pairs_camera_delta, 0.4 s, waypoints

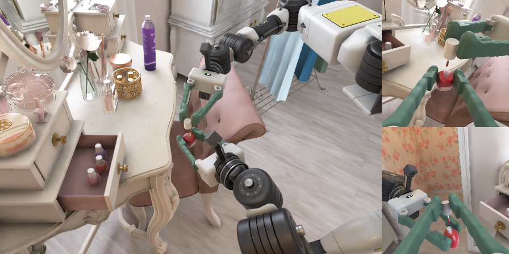R -3 -25 602, -34 71 -62, -94 -28 21, 14. L -4 29 656, -51 -38 77, 82 -46 33, 29. Camera 632, 6 -72 -69

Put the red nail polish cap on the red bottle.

R: position x=+1 y=+1 z=+1 rotation rx=+0.0 ry=+0.2 rz=+0.1 grip=-14 | L: position x=+0 y=+0 z=+0 grip=-29
